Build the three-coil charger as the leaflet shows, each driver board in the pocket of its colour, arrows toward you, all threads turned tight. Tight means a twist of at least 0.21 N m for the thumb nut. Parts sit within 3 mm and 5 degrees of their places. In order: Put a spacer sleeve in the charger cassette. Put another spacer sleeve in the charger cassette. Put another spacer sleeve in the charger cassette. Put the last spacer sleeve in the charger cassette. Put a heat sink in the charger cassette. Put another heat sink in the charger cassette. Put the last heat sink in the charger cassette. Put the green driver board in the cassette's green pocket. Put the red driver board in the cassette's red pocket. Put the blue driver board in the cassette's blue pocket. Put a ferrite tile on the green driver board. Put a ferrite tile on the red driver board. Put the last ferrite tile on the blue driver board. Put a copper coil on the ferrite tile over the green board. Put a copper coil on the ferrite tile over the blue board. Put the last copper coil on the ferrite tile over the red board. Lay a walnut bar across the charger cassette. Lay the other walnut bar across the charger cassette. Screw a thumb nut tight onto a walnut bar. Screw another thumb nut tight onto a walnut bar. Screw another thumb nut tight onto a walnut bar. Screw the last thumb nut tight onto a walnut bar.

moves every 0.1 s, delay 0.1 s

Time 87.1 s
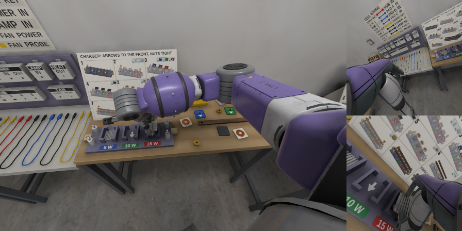C549 R477612332524596488491515598028t517518607i517577608m506545564r489544556e542553327 L404532218500600500553500415096t515512623i521394624m504394625r487393622e418530138 E468549

R502504500501500499500
R501504500
R500504500
R500504500
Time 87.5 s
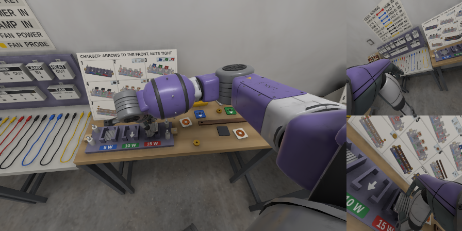C549 R478613332525596489491514599028t517518607i517577608m506545564r489544556e542554327 L404532217500600500553500415096t515512623i521394624m504394625r487393622e418530138 E468549

R500504500
hold
R499501501
R498500502
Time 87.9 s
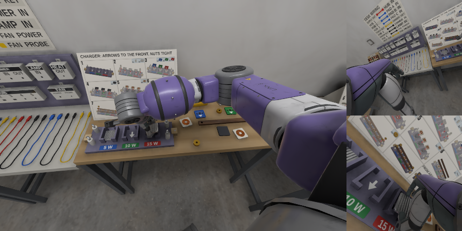C549 R478615332525596488491514599028t517518607i517577608m506545564r489544556e542555327 L404532217500600500553500415096t515512623i521394624m504394625r487393622e418530138 E468549

R497500503
R498501501503500504500
R500502500506500508500
R501503500507500509500
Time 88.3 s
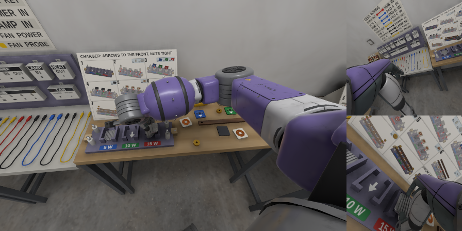C549 R477615333519598493490510599028t516518608i516577608m506545564r489544556e544556327 L404532218500600500553500415096t515512623i521394624m504394625r487393622e417530138 E468549

R501503499507500508500
R501505500505500505500
R501506500
R501505500500500501500
